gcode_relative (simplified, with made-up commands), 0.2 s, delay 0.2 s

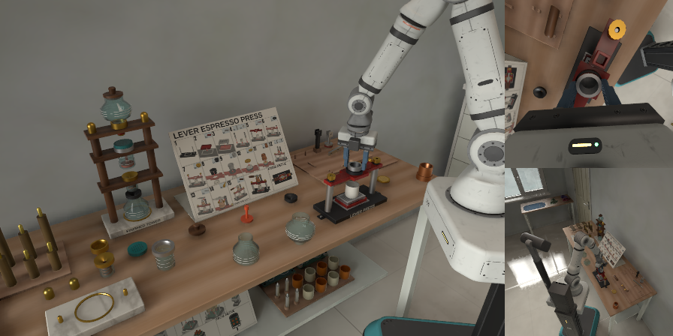R 361 -197 153, -5 -12 -99, -94 35 0, 46. Base. Camera 536 899 717, 13 -87 -47, -99 -13 -2

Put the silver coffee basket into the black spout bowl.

G91 G1 X0.3 Y0.0 Z-0.3 A0.0 B0.0 C0.0 S59.4
